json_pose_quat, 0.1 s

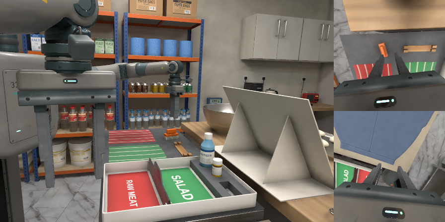R 450 -287 216, 0 1 -100, -82 -58 0, 61. L 483 585 141, 1 -1 -100, 52 -86 1, 39. Base. Camera 654 -593 387, -17 97 -18, 98 18 3
{"right": {"position": [0.450, -0.287, 0.216], "rotation": [0.002, -0.888, 0.460, 0.002], "gripper": 0.061}, "left": {"position": [0.483, 0.585, 0.141], "rotation": [0.005, 0.964, 0.267, 0.001], "gripper": 0.039}, "base": [0.000, 0.000, 0.000]}

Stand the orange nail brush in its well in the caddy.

{"left": {"position": [0.467, 0.616, 0.116], "rotation": [0.001, 0.952, 0.306, 0.001]}}
